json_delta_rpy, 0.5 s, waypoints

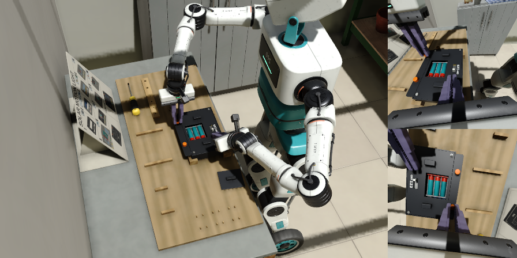R 479 -25 945, 0 0 -100, 100 7 0, 13. L 344 75 933, 21 -73 -66, -96 -27 -1, 4. Base. Camera 665 1165 2312, -13 -63 -76, -98 20 0

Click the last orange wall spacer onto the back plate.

{"right": {"position": {"x": 0.4, "y": 0.5, "z": -4.9}, "rotation": {"roll": 0.1, "pitch": 0.1, "yaw": 0.1}, "grip": 0.00}, "left": {"position": {"x": -0.5, "y": 1.7, "z": -6.8}, "rotation": {"roll": 0.9, "pitch": 0.7, "yaw": 0.1}, "grip": 0.05}, "base": {"forward": 0.2, "left": -0.1, "turn_left": 0.0}}
